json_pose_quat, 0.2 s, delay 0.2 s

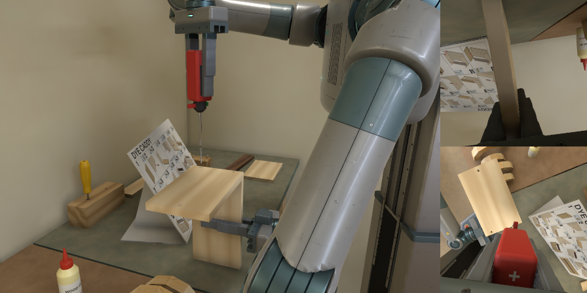R 419 59 440, 1 2 -100, 69 -72 -1, 42. L 405 63 119, 96 -27 -1, 27 96 0, 15. Base. Camera 318 790 538, 7 -95 -30, -100 -8 0
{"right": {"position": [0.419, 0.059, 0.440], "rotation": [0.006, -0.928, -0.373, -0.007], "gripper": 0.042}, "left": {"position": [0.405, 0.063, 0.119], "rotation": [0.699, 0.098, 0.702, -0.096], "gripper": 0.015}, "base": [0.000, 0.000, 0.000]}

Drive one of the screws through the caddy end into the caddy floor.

{"right": {"position": [0.420, 0.058, 0.414], "gripper": 0.032}, "left": {"position": [0.405, 0.063, 0.120], "rotation": [0.697, 0.101, 0.704, -0.092], "gripper": 0.000}}
